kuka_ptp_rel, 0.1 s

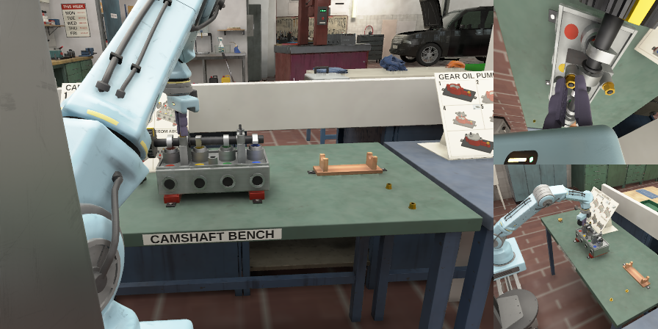R joints 24 48 38 74 -53 80 56, 668 -47 176, 0 0 -100, 89 46 -1, 12. Torso joints 503. Base. Camera -208 -170 395, 94 -4 -34, -5 -100 -2

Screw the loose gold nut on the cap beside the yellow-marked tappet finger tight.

PTP_REL {A1 -1.11, A2 -0.58, A3 -2.38, A4 0.02, A5 2.18, A6 -0.67, A7 10.16}
GRIP(6.8)
